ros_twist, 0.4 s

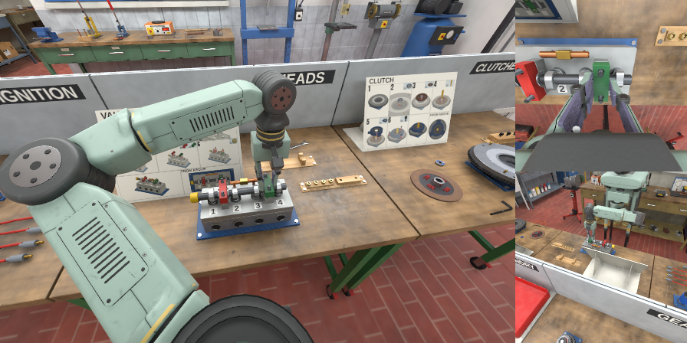R 603 -106 146, 0 1 -100, -1 -100 -1, 26. Base. Head -10 44. Camera 237 -14 544, 71 -12 -69, -17 -98 0

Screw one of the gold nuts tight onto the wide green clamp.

twist: {linear: {x: 0.000, y: 0.000, z: 0.000}, angular: {x: 0.00, y: 0.00, z: -0.01}}
gripper: {position: 0.037}
cmd_vel: {linear: {x: 0.000, y: 0.000}, angular: {z: 0.000}}
head: {pan: 0.00, tilt: 0.00}
